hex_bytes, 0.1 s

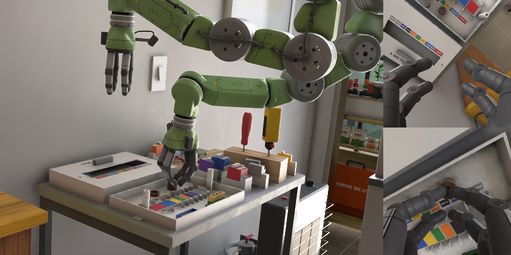R -11 432 1344, -8 100 5, 89 5 45, 4, tips 18 -9 145, 18 11 145, -18 9 146, -18 -9 146. L -167 185 1280, 0 100 0, 0 0 -100, 39, tips 18 27 146, 18 -28 147, -18 -28 147, -18 28 147. Base. Camera 1313, 2 21 98, 100 -8 0

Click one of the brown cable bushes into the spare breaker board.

800800800800800800FFC80083A7EF8007AE7D78007A67D780084E7D7800800800800800800B22800800800800800800800800800800800800800800800
